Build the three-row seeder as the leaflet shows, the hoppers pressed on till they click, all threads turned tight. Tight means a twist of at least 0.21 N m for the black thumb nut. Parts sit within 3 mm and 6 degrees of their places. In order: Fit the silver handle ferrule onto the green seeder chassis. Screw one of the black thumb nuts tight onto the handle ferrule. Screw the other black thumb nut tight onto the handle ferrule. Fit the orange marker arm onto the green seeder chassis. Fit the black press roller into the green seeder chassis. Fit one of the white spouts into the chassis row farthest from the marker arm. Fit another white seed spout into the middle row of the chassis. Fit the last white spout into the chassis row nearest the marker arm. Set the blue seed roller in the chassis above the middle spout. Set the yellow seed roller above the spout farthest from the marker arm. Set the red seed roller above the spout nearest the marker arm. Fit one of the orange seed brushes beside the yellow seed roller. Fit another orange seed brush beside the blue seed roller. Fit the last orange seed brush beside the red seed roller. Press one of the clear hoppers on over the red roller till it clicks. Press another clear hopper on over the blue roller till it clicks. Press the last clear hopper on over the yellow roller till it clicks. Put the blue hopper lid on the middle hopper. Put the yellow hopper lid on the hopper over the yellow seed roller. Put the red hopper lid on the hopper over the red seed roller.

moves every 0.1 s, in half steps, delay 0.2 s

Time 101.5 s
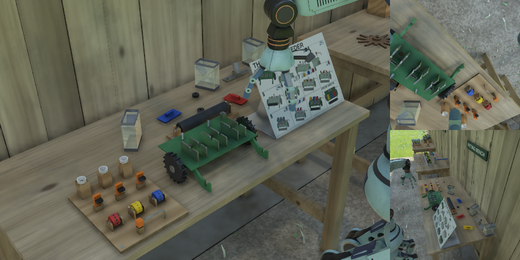C533 R552678565501600500445501417142t500418647i571541647m429541647e636604579

hold
B504499496
B515498485
B530495471
B543492458
B552490450
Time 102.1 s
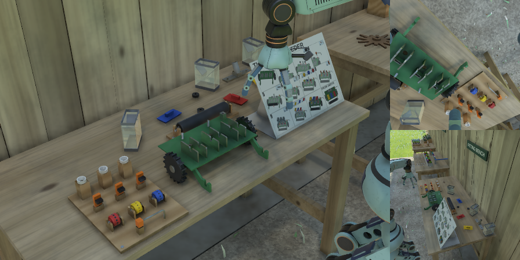C533 R548678573500600501441501419142t500418647i571541647m429541647e632604584

B556489446
B555489447
B549490451
B542492459
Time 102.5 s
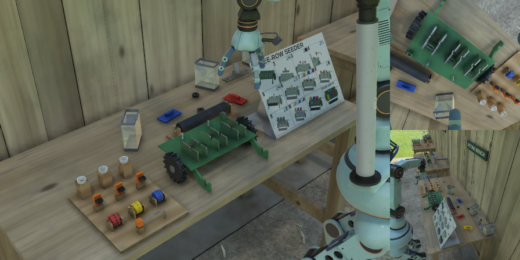C533 R531678608501600500429501429142t500418647i571541647m429541647e616604605

B530495471
B515497485
hold
hold
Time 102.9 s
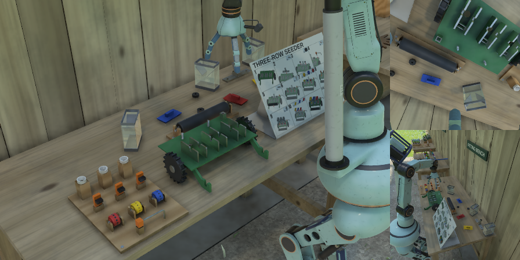C533 R523679630501600500423501436142t500418647i571541647m429541647e609604618

hold
hold
hold
hold
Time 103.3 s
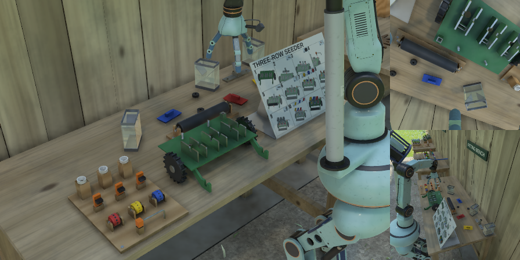C533 R525678628501600500423501436142t500418647i571541647m429541647e609604617

hold
hold
hold
R504510542502512501500t500507500i494497500m506497500
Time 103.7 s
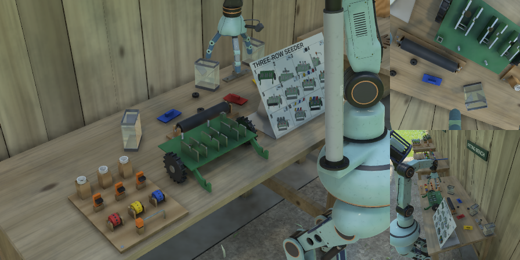C533 R525678629501600500423501436142t500418647i571541647m429541647e609604618

R509520585503526502500t500512500i490494500m510494500
R512528614502536504500t500511500i490494500m510494500
R513530627504540505500t500509499i491495499m509495499
R513532630505542503500t500506500i491495500m509495500
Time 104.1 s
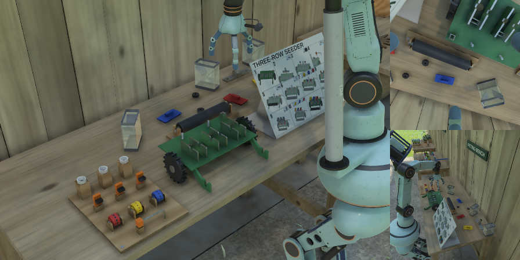C533 R526682644499600501413500450126t500429647i561535647m439535647e608604619

R514534632507542505500t500505500i490495500m510495500
R513534634505542506500t500505500i490494500m510494500
R514534632505542506500t500507500i490494500m510494500
R515540631505542506500t500508500i490494500m510494500
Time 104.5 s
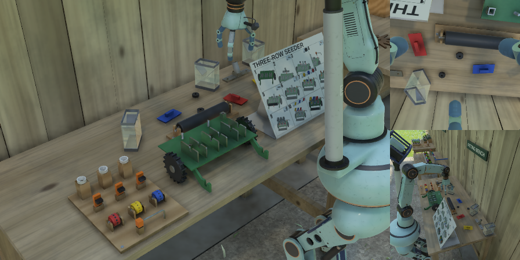C533 R529690677496600505401497484101t500438647i549528647m451528647e603607626

R513550627504540505500t500508500i491494500m509494500
R511558623503538507500t500508500i496498500m504498500
R511562623504538508500t500508500i496498500m504498500
R513562620504538508500t500509500
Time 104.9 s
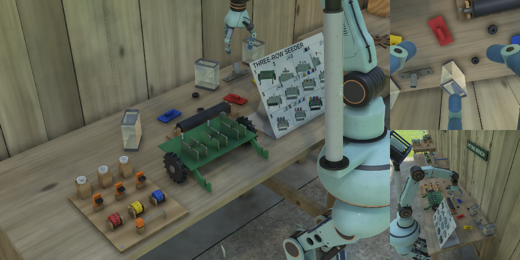C533 R532700701494600507401493510081t500446647i540523647m460523647e595613639

R513564620503538507500t500501500i495497500m505497500
R511564619503538507500t500507499i487492497m513492497
R511566623501538508500t500504499i496498499m504498499
R512566621501538508500t500503500i504502500m496502500
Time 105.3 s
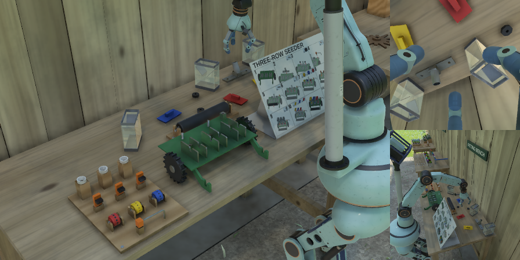C533 R535713727491599510408488538068t500453647i534520646m466520646e589625655

R512566621501538508500i507504501m493504501
R511566623503538510500
R509562615503536510500
R508554596501532508500
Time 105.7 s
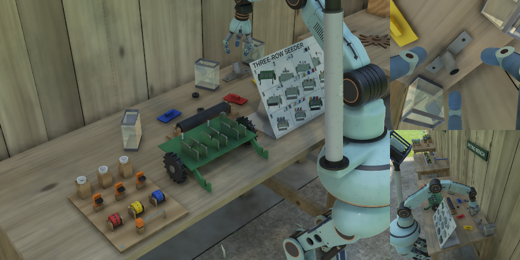C533 R538727755489598513424483562070t500456647i537521646m463521646e586644673

R506542575503524507500
R503524544502514504500
hold
hold
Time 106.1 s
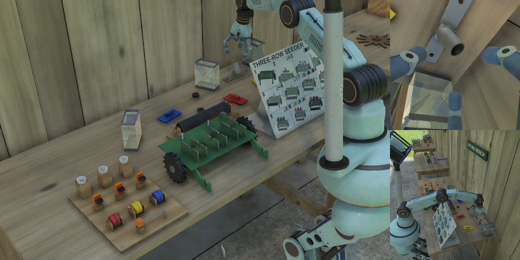C533 R539736771487598516437480575071t500456647i537521646m463521646e586664684

hold
hold
hold
R500528497t500512500i490494500m510494500
R500556493
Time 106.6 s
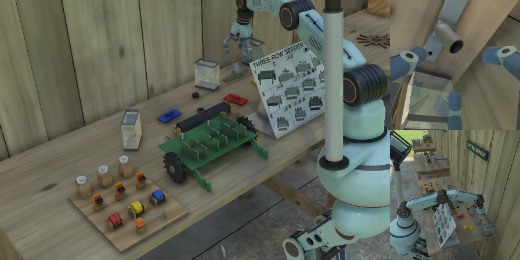C533 R539736771487598516438479575071t500456647i537521646m463521646e586664684

R501568491500498500500t500508500i494496500m506496500
R501570491t500506498i492496498m508496498
R501568491t500503500i498499500m502499500
R500554493t500508498i491495497m509495497
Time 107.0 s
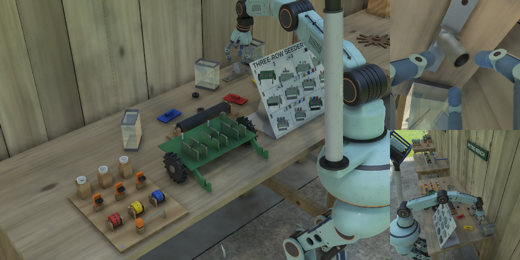C533 R540750769487598516437479575049t500468646i528516646m472516646e585666685

R501532496t500499501i501501501m499501501
Rt500506498i491495497m509495497
R500500500t500497501i503502502m497502502
hold
